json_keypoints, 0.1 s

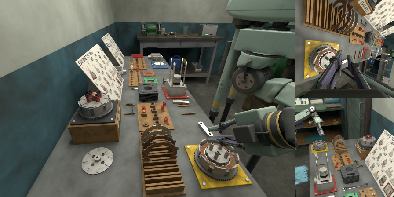R 570 32 151, -23 -66 -71, -32 -64 70, 15. Base. Camera 903 116 431, -58 -64 -51, -75 67 1
{"arm": {"points": [597.4, 111.3, 236.6, 575.6, 42.9, 138.8, 564.3, 20.6, 163.2]}, "base": [0.0, 0.0, 0.000]}

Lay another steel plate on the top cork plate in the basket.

{"arm": {"points": [598.8, 41.7, 267.4, 585.8, -0.8, 154.5, 570.6, -27.3, 171.7]}, "base": [-0.1, 0.0, 0.000]}
